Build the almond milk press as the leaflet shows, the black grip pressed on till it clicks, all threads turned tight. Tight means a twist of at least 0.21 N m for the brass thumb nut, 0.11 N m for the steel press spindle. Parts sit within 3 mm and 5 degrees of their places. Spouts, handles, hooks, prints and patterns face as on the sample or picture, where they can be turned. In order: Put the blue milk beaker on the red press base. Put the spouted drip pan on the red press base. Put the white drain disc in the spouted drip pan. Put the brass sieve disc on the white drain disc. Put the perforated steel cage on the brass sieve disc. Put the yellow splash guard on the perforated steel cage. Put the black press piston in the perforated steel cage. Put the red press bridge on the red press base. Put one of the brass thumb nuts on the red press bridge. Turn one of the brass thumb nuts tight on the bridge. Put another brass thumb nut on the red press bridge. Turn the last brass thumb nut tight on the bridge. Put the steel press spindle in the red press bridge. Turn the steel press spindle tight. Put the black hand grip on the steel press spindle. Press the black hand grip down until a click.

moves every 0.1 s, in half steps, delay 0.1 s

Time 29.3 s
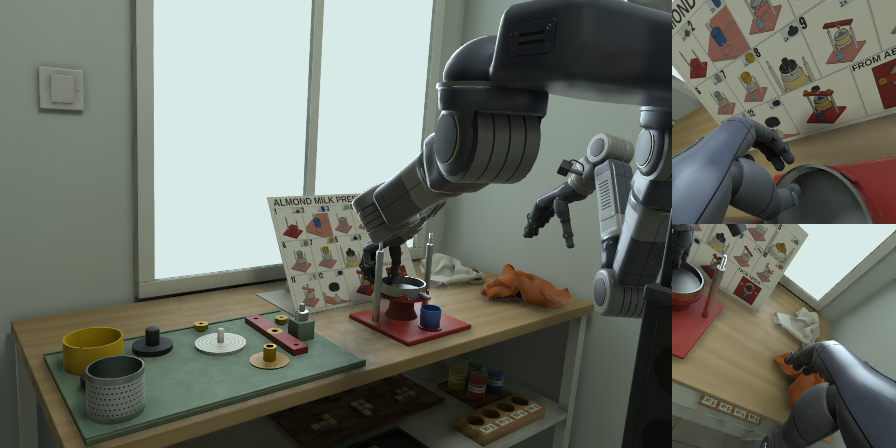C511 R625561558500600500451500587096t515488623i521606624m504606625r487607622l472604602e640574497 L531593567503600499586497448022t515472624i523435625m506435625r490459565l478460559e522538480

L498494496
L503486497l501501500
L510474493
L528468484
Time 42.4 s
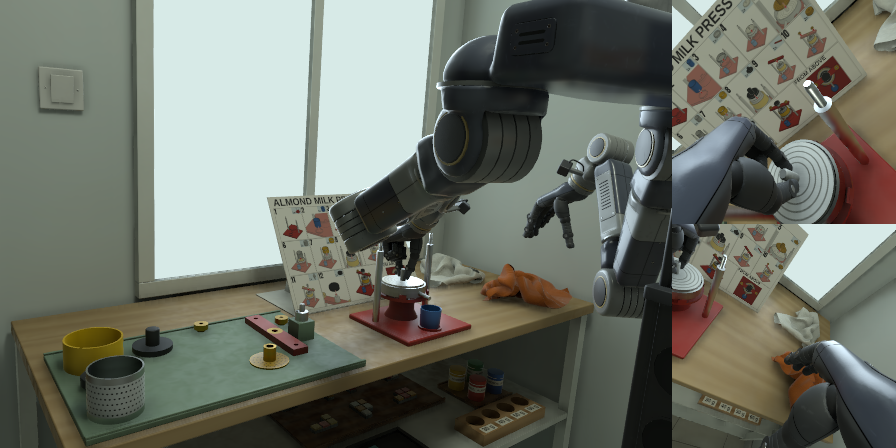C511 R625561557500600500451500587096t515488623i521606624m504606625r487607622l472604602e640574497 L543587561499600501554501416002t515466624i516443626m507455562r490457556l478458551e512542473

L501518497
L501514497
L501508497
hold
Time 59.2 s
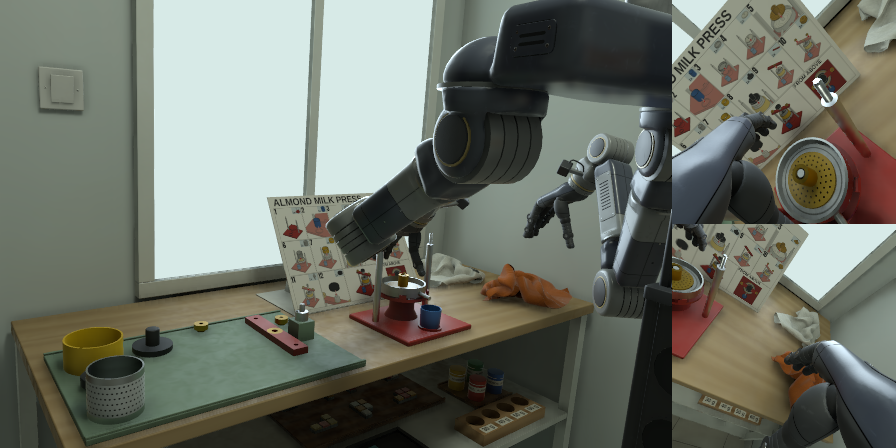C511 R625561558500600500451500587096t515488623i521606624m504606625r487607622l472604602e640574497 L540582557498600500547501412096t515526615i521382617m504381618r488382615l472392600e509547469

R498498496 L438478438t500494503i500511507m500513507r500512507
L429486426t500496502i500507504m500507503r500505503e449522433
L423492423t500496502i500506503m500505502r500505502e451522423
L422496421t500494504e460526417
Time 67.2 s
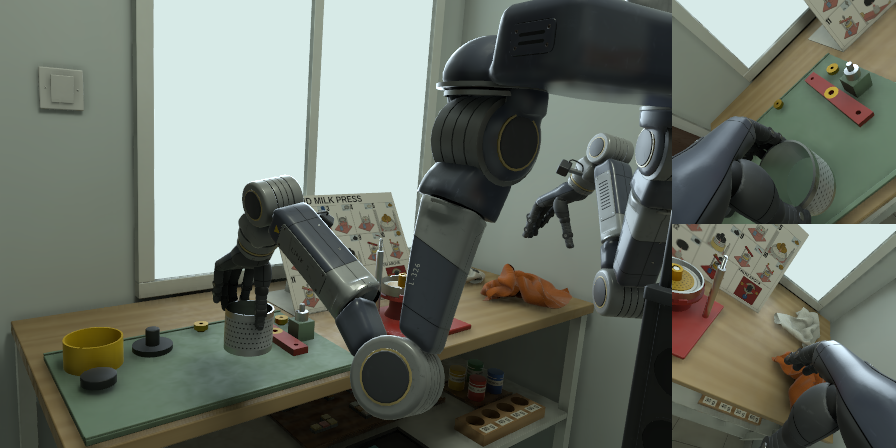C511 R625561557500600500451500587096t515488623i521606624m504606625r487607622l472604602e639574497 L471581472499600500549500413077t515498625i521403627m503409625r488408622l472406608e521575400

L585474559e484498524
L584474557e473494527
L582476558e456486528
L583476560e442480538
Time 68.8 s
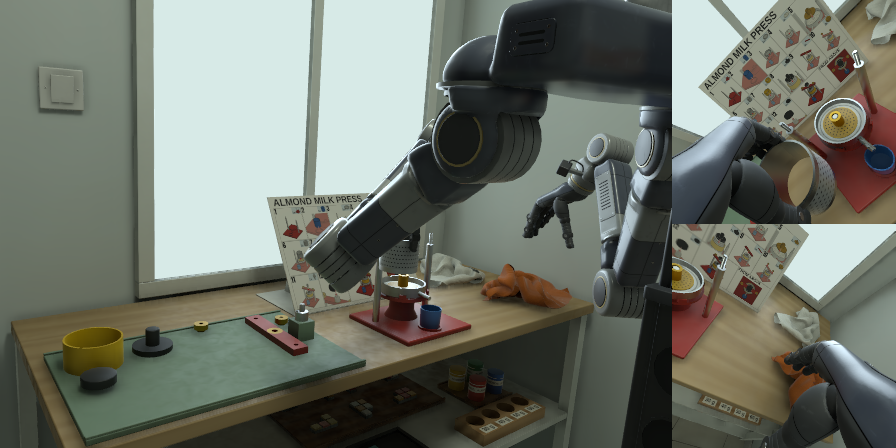C511 R625561557500600500451500587096t515488623i521606624m504606625r487607622l472604602e639574497 L537560530499600500547500412077t515498625i521403627m504409626r488408622l472406608e504552460

L537502584e536466552
L522518584502502499500e531474537
L505534576e531492521
L494546561
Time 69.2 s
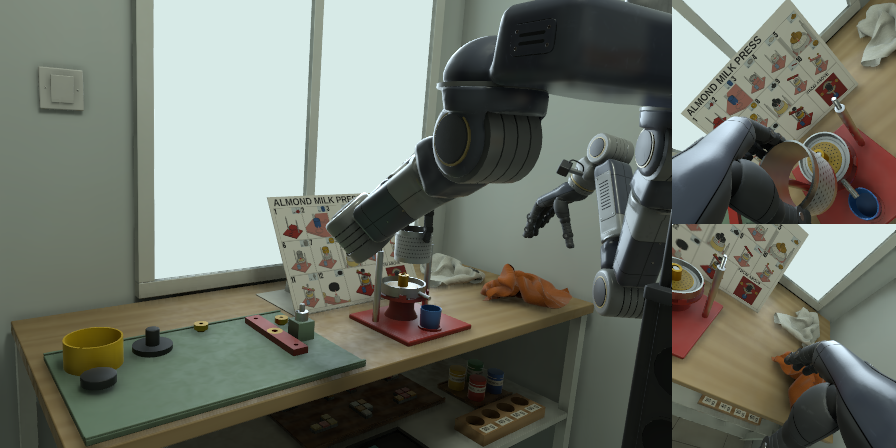C511 R625561558500600500451500587096t515488623i521606624m504606625r487607622l472604602e639574497 L546561551500600499547500412077t515498625i521403627m504409626r488408622l472406608e514544473

L489554544
L487550525
L491544508
L494530501
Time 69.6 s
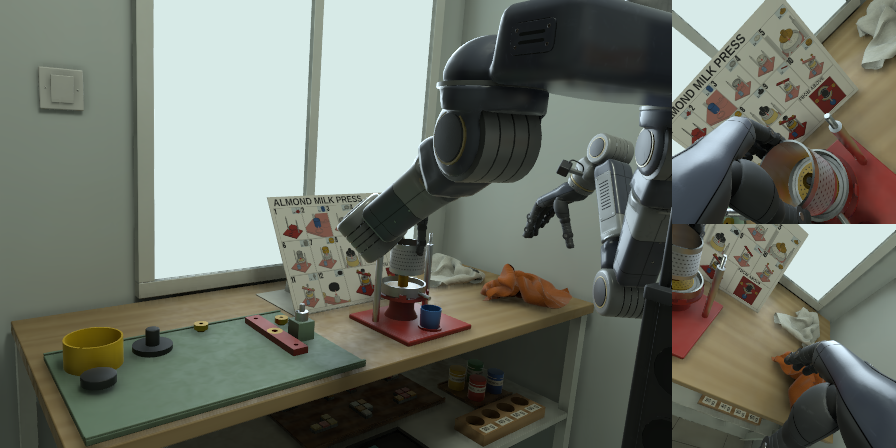C511 R625561558500600500451500587096t515488623i521606624m504606625r487607622l472604602e639574497 L544572560500600500547500411077t515498625i521403627m504409626r488408622l472406608e517546473

L497512497
hold
L498498496
hold
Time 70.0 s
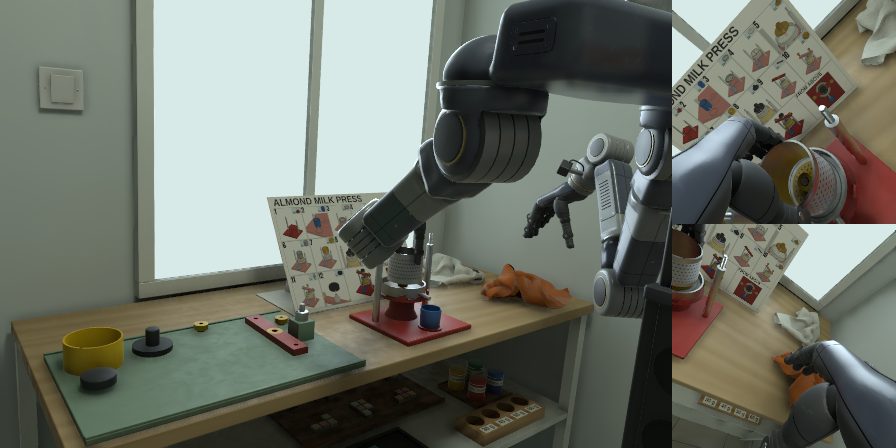C511 R625561557500600500451500587096t515488623i521606624m504606625r487607622l472604602e639574497 L544575561500600500547500411077t515498625i521403627m504409626r488408622l472406608e517547472

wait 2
L498498495
hold
L498498495
L498496496
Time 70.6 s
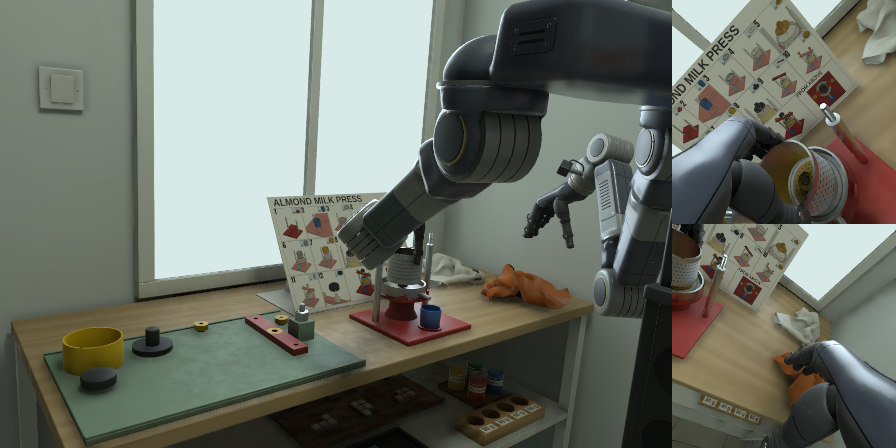C511 R625561557500600500451500587096t515488623i521606624m504606625r487607622l472604602e639574497 L544575560500600500547500411077t515498625i521403627m504409626r488408622l472406608e516547472

hold
L499498498
L495506504492500497500
L493514510486500493500
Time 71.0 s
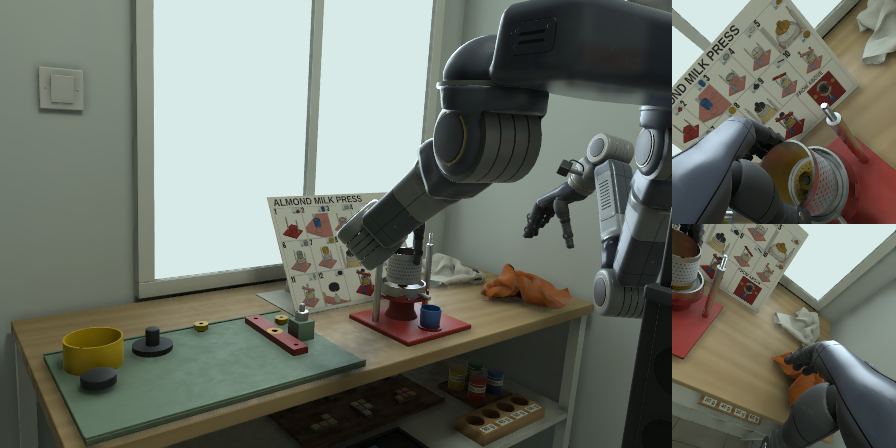C511 R625561557500600500451500587096t515488623i521606624m504606625r487607622l472604602e639574497 L543576560501600498547498412077t515498625i521403627m504409626r488408622l472406608e517547472

L495514509489500496500
L496512502
L500506496
L502500490
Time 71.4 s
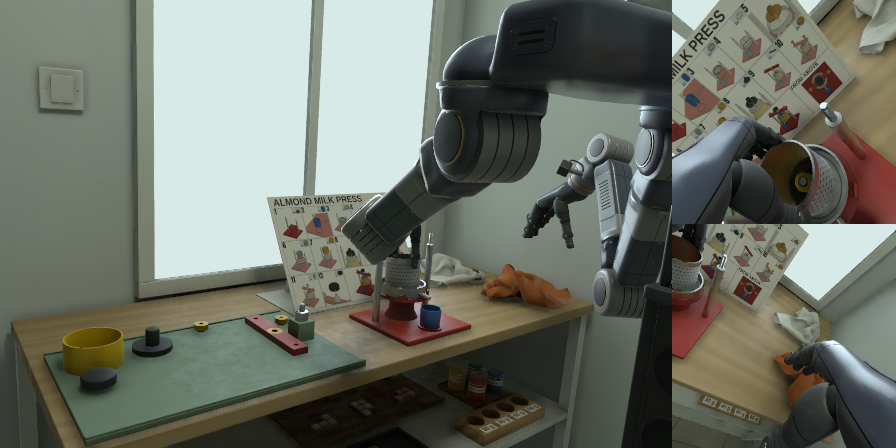C511 R625561558500600500451500587096t515488623i521606624m504606625r487607622l472604602e639574497 L542579562502600493546492412077t515498625i521403627m504409626r488408622l472406608e518545474

L503500488504500500500
L502502490508500503500
L503502492509500505500
L502500495506500504500
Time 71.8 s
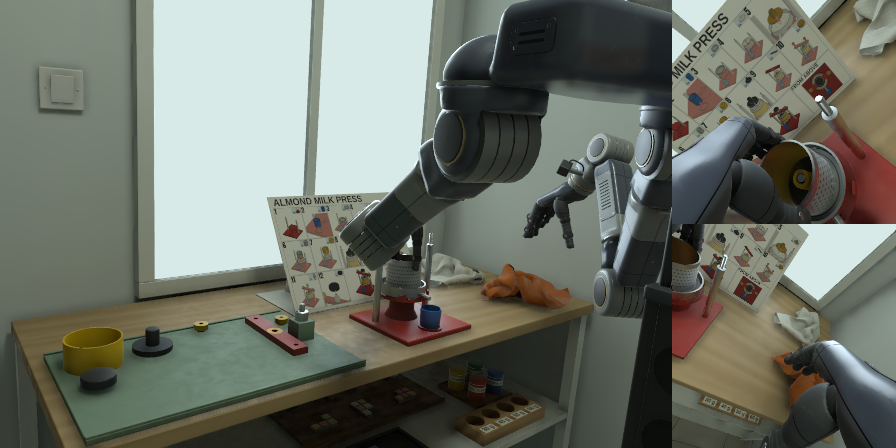C511 R625561557500600500451500587096t515488623i521606624m504606625r487607622l472604602e639574497 L543580560500600498547498412077t515498625i521403627m504409626r488408622l472406608e517548472

L501500497503500503500
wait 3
L499496498
hold
L503496501
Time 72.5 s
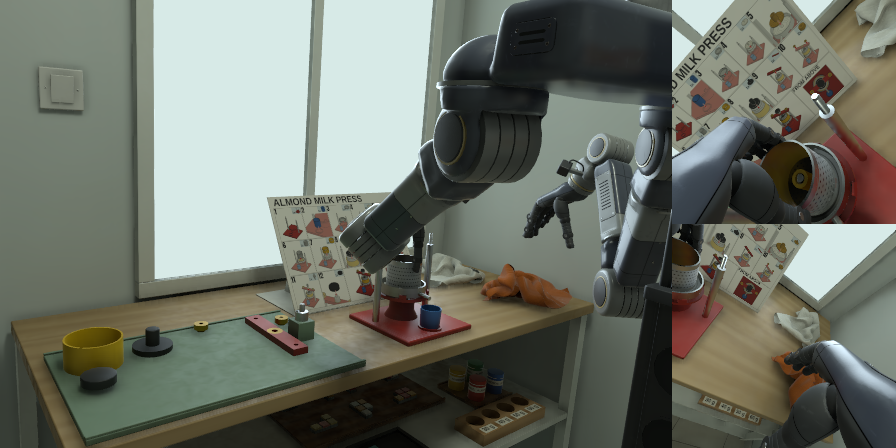C511 R625561557500600500451500587096t515488623i521606624m504606625r487607622l472604602e639574497 L543580560499600499547500411077t515498625i520403627m504409626r488408622l472406608e517549471

L503496503
hold
Lt499481500i501504501
L498496496
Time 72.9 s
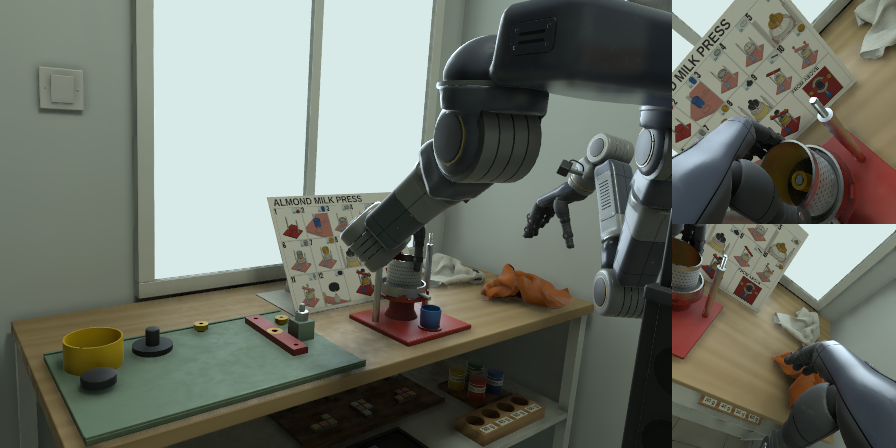C511 R625561557500600500451500587096t515488623i521606624m504606625r487607622l472604602e639574497 L544580561499600499547500411077t515498625i521403627m504409626r488408622l472406608e518548472

hold
L498500496
hold
L498500496
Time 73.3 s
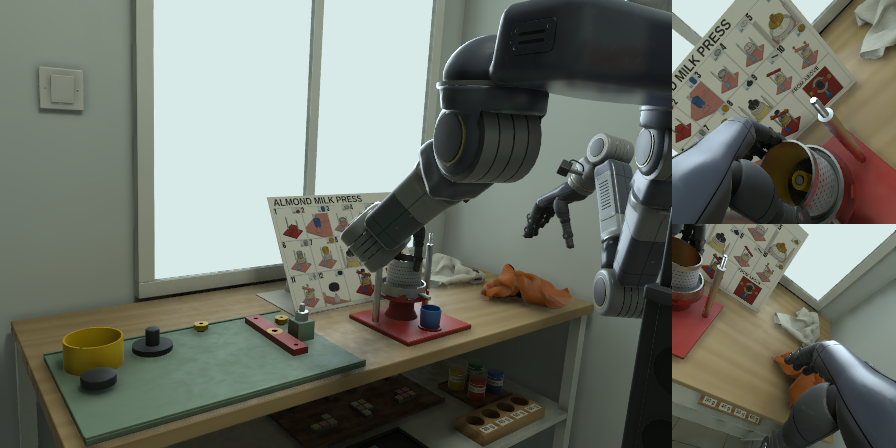C511 R625561557500600500451500587096t515488623i521606624m504606625r487607622l472604602e639574497 L544580561499600499546500411077t514498625i522403627m504409626r488408622l472406608e518548472

hold
Lt501482500i499505501
hold
Lt501486500i500503500m500507499
Lt500495500i500501500m500503500
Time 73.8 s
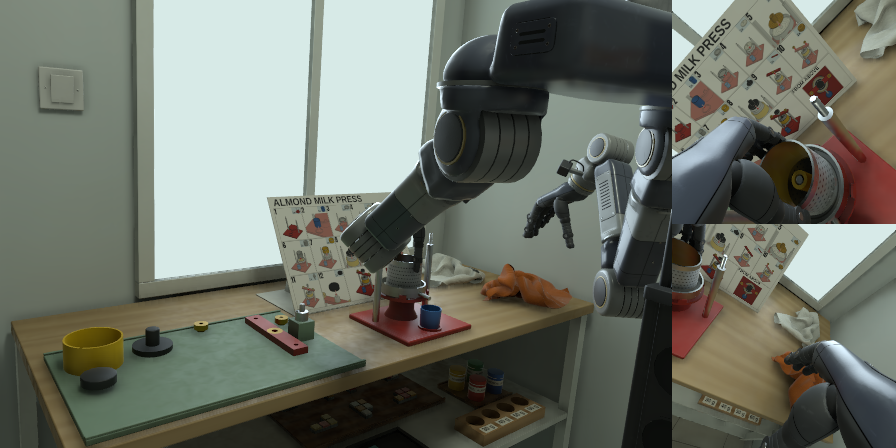C511 R625561557500600500451500587096t515488623i521606624m504606625r487607622l472604602e639574497 L544580561499600499546500411076t515497625i521403627m504409626r488408622l472406608e518549472

Lt499501500i501498500m500499500r500499500l500499500
Lt499503500i500497499m500499500r500497500l500498499
Lt499503500i500496499m500497500r500496500l500497499
Lt500504500i500495498m500496500r500495500l500495498
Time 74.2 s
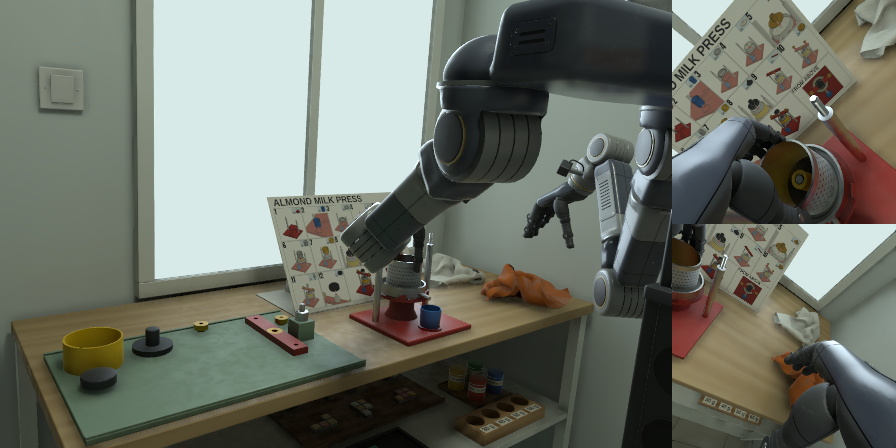C511 R625561557500600500451500587096t515488623i521606624m504606625r487607622l472604602e639574497 L544580561499600499547500411080t514500625i522402626m504407626r488407622l472407608e518549472

Lt500507500i500494498m500490500r500491500l500492496
Lt501507499i500496499l500493497
Li500499500
Li500503501
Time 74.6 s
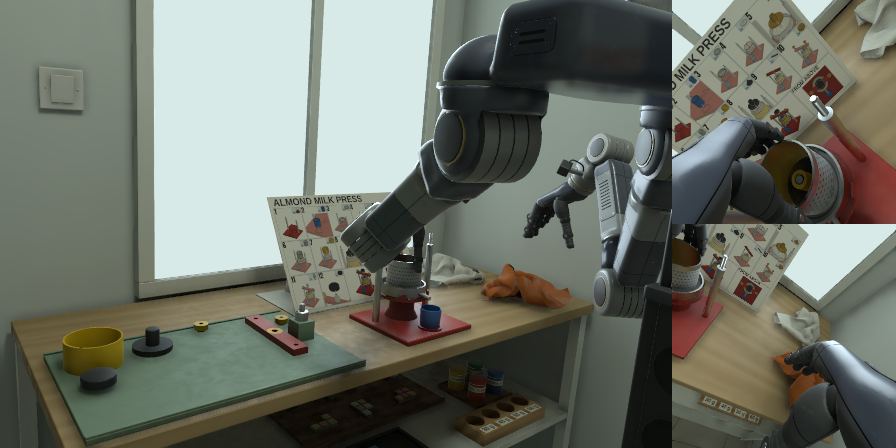C511 R625561557500600500451500587096t515488623i521606624m504606625r487607622l472604602e639574497 L544580561499600499547500411096t514507624i521395624m504398626r488397622l473400605e518548472

Lt500501500i500502501
L499492498t500501500
L499486498t500501500
L501482497
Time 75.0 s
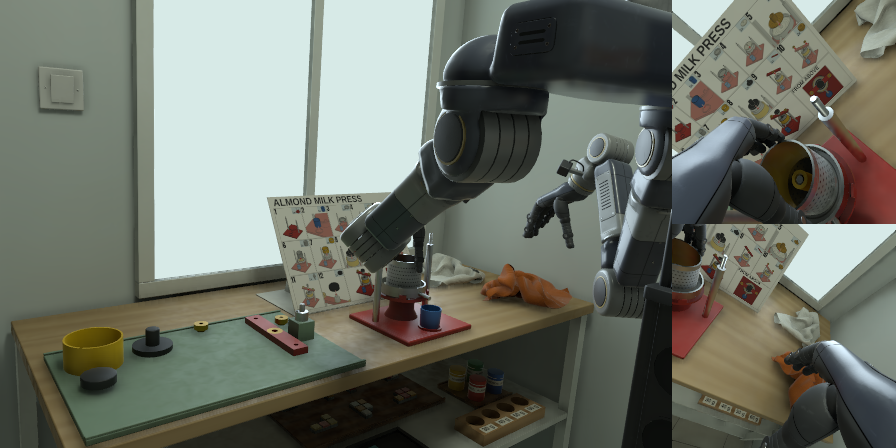C511 R625561557500600500451500587096t515488623i521606624m504606625r487607622l472604602e639574497 L544579561499600499547500412096t515509624i521397625m504397626r488396622l472397603e518548472

L500484496
L498490496
hold
L499498498
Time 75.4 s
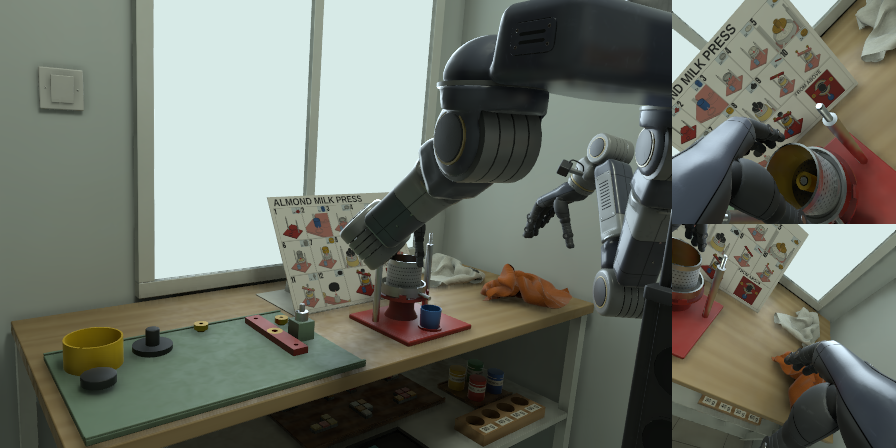C511 R625561557500600500451500587096t515488623i521606624m504606625r487607622l472604602e639574497 L544576561499600499547500411096t515510624i521397625m504397626r488396622l472397603e517547472

hold
hold
hold
L486494489t500507497i500492496m500492497r500492497l500493496
L469490479502498499500t500509496m500491496r500491496l500493495e474504485
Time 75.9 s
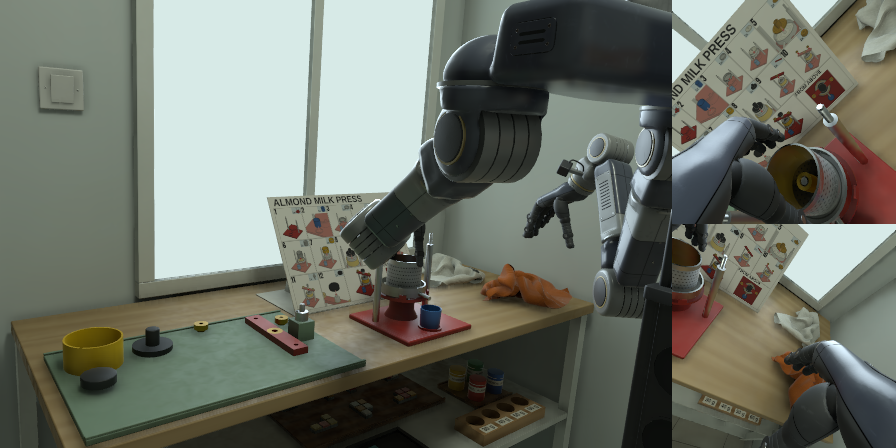C511 R625561558500600500451500587096t515488623i521606624m504606625r487607622l472604602e639574497 L543576560499600499547500411096t515511623i521395624m504395625r488395621l472396602e517548472

L447492469502494499500i500493496l500494496
L432496460500494500500r500497499
L418500453500494500500
L409506446500492500500
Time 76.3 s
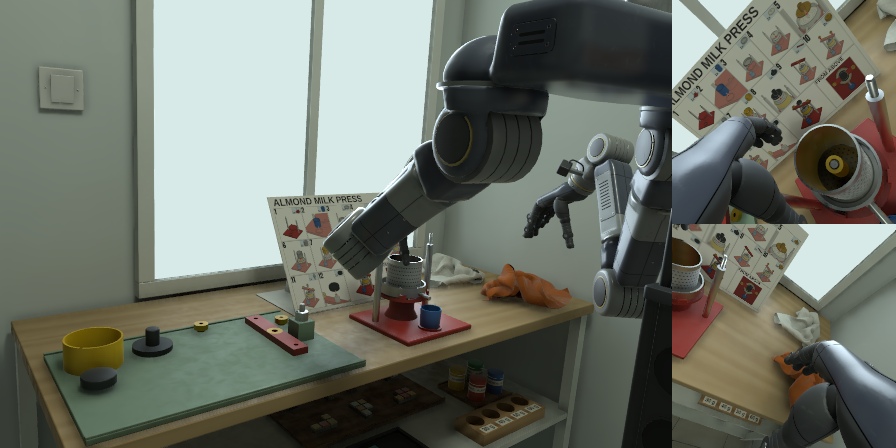C511 R625561557500600500451500587096t515488623i521606624m504606625r487607622l472604602e639574497 L529575552499600500550500414096t515518620i522388621m504388622r487387618l472390598e509552463

L406508445500492500500t500500499e460524439
L406508445500492500500
L406510445500492500500
L406510445498492501500
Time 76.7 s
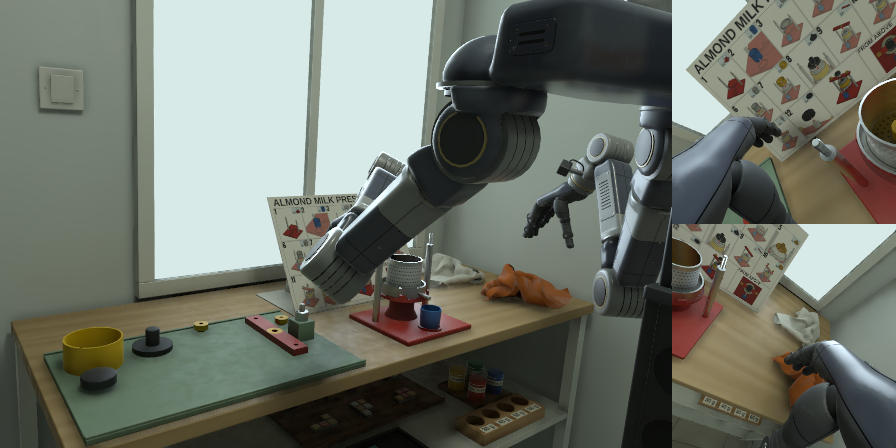C511 R625561557500600500451500587096t515488623i521606624m504606625r487607622l472604602e639574497 L508577540499600500556501417096t515518620i522388621m504388622r487387618l472390598e501558449

L406510445498492501500
L406510445500492500500e481512443
L406510445500492500500
L407508447500492500500
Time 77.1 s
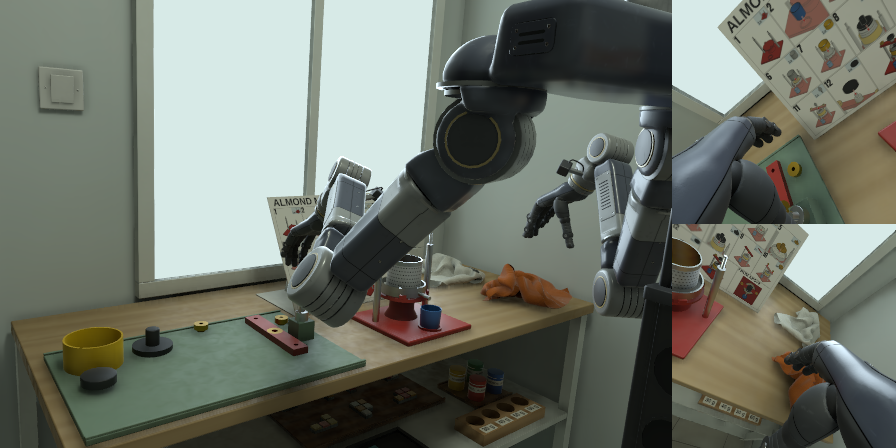C511 R625561557500600500451500587096t515488623i521606624m504606625r487607622l472604602e639574497 L487580528499600500561500421096t515518619i522388621m504388622r487387618l472390598e498561436

L407508447500492500500
L409510446500492500500
L406510445500492500500e489500461
L406510445500492500500e486496463
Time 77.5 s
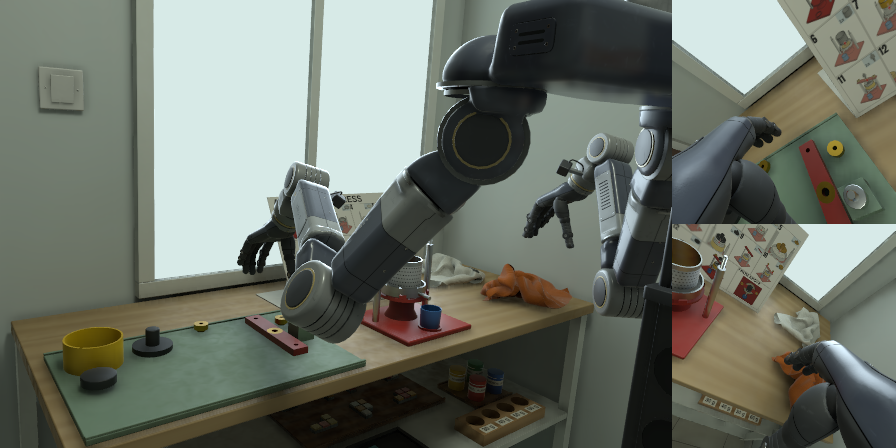C511 R625561557500600500451500587096t515488623i521606624m504606625r487607622l472604602e639574497 L469582518500600500565500424096t515518619i522388621m504388622r487387618l472390598e498563428

L406510445500492500500e488496468
L409508446500492500500e489494474
L409508446501492502500e488490477
L407508447501492502500e485488480
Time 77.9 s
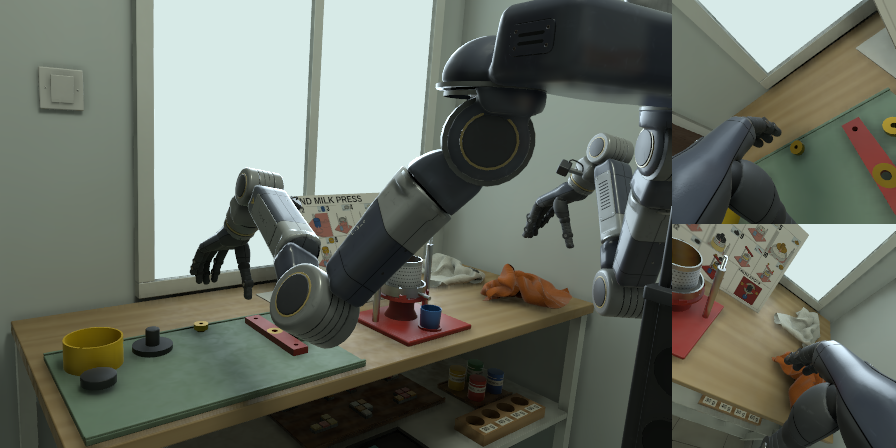C511 R625560557500600500451500587096t515488623i521606624m504606625r487607622l472604602e639574497 L445585505500600500570500428096t515518619i522388621m504388622r487387618l472390598e494562419

L406510445500492500500e482484484
L409510446500490500500e479482487
L409508446501490502500e478478490
L409508446501492502500e475474493
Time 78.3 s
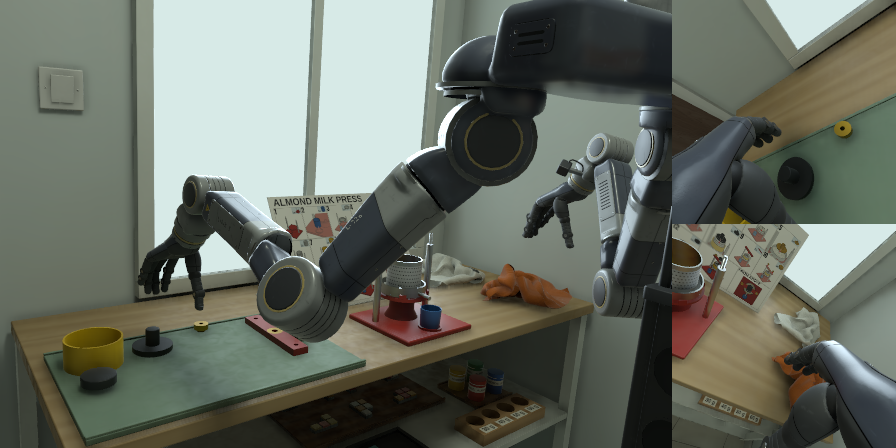C511 R624561557500600500451500587096t515488623i521606624m504606625r487607622l472604602e639574497 L424587493500600500574500433096t515518619i522388621m504388622r487387618l472390598e490558416

L409508446501492502500
L410510448500492500500
L420512452500494500500
L434516459501494502500
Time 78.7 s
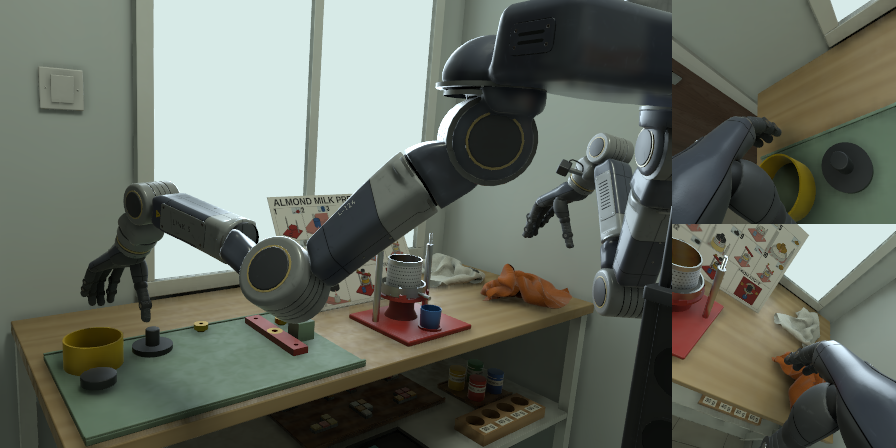C511 R624560557500600500451500587096t515488623i521606624m504606625r487607622l472604602e639574497 L404590481501600500578499437096t515518619i522388621m504388622r487387618l472390598e484551417

L452518471
L470516481499496503500
L487510490
hold
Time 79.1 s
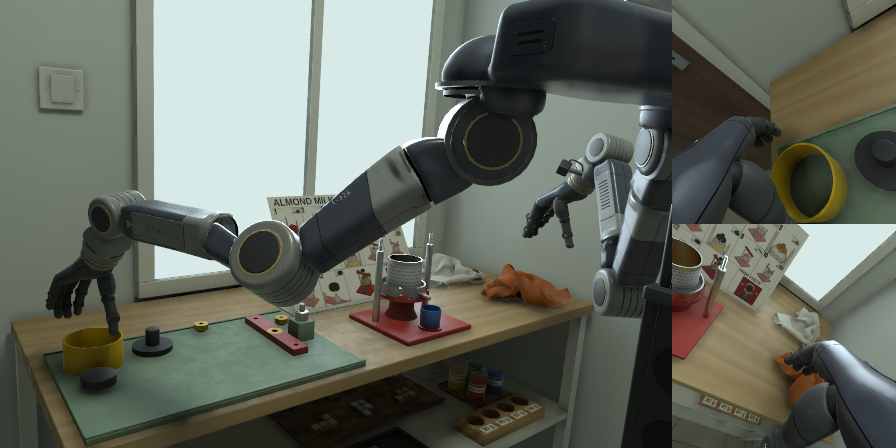C511 R624560557500600500451500587096t515488623i521606624m504606625r487607622l472604602e639574497 L396594476500600500580500440096t515518619i521388621m504388622r487387618l472390598e482548418

hold
hold
L502498499
hold
L503506501
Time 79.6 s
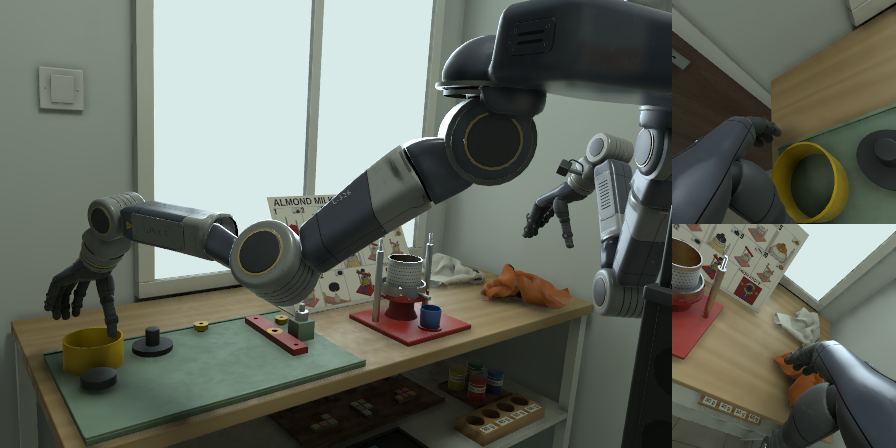C511 R624560557500600500451500587096t515488623i521606624m504606625r487607622l472604602e639574497 L396594476499600500580500440096t515518619i521388621m504388622r487387618l472390598e482548418

L503520503
L505530502
L504528500
L504520498
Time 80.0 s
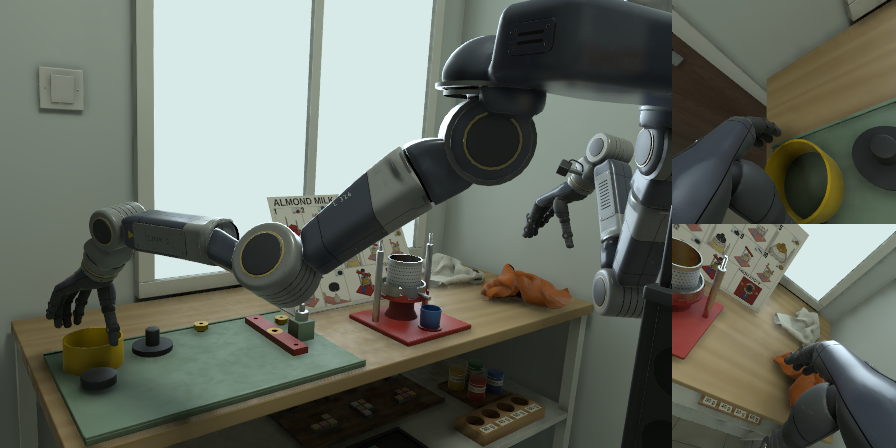C511 R624561557500600500451500587096t515488623i521606624m504606625r487607622l472604602e639574497 L397599477500600500580500440096t515518619i521388621m504388622r487387618l472390598e483549419

hold
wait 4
L503496501
hold
hold
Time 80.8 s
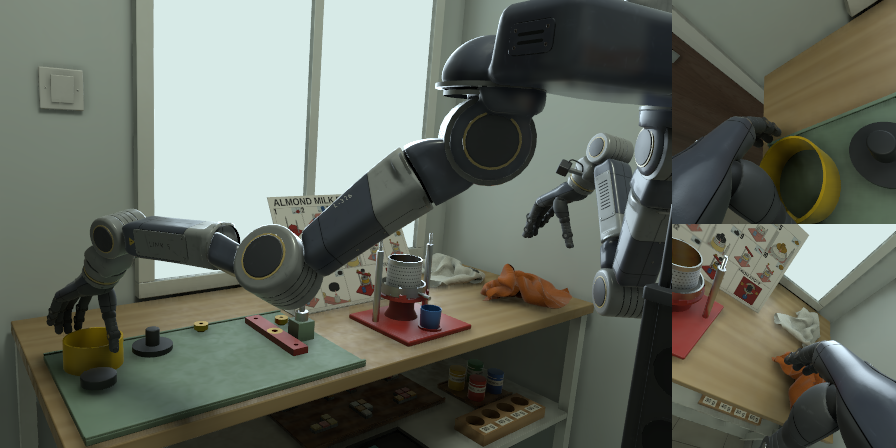C511 R624560557500600500451500587096t515488623i521606624m504606625r487607622l472604602e639574497 L397601477499600500580500440096t515518619i521388621m504388622r487387618l472390598e483549419

hold
Lt500496503i500503503m500504503r500505503l500508505
hold
Lt500495503i500506503m500505503r500506503
Lt500493502i500507502m500506501r500506501l500501501
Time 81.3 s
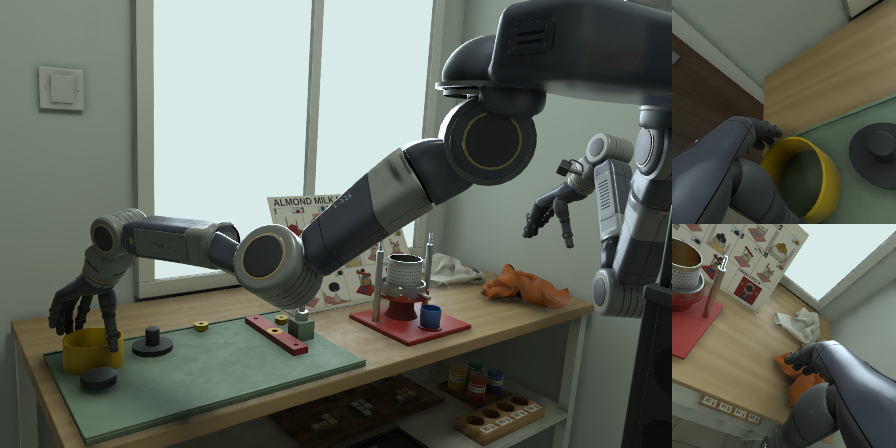C511 R624560557500600500451500587096t515488623i521606624m504606625r487607622l472604602e639574497 L397601477499600500580500440096t515514622i521392623m504392625r488392621l472397603e483549419

Lt500494502i500506502m500506500r500506500
Li500502501m500505500r500505500
Li500506501m500506501r500505500l500502501
Li500507500m500506500r500505500l500503502
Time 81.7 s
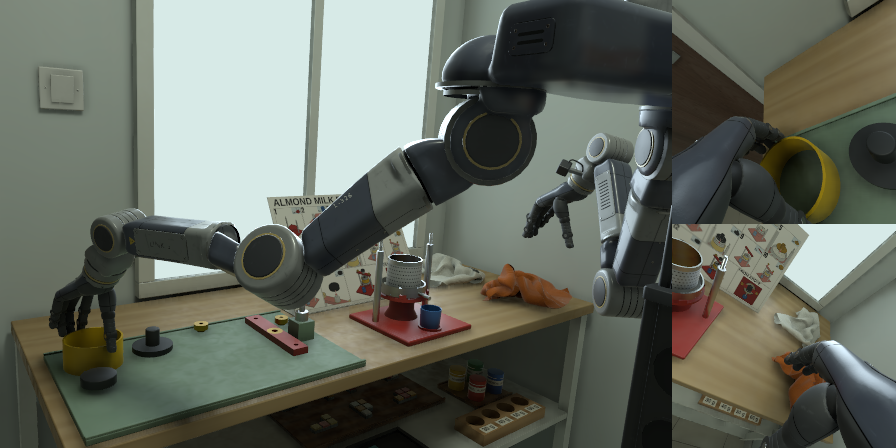C511 R624560557500600500451500587096t515488623i521606624m504606625r487607622l472604602e639574497 L397600477499600500580500440096t515510624i521398625m504399625r488400622l472398603e483549419

Li500501500m500505500r500505500
Lt500489503i499501501m501500500l500505502
Lt500479504i499506502m500501500
Lt501474504i499512503m500505501
